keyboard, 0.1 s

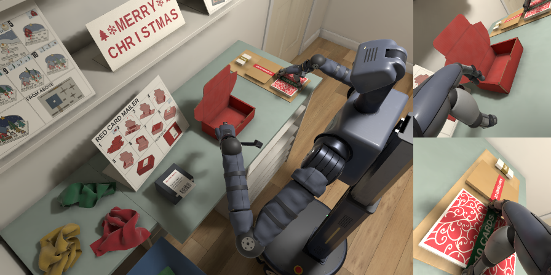R 446 1155 1254, 0 100 0, -77 0 64, 96, tips 16 -22 117, 21 117 118, 4 115 120, -13 115 117, -28 106 101. L 87 1020 766, -2 96 26, 7 26 -96, 72, tips 15 -4 125, 24 -91 125, 7 -91 125, -10 -40 66, -21 -39 60. Base. Camera 2033, 0 79 61, 100 0 0

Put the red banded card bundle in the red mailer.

R> a2 r15 s1
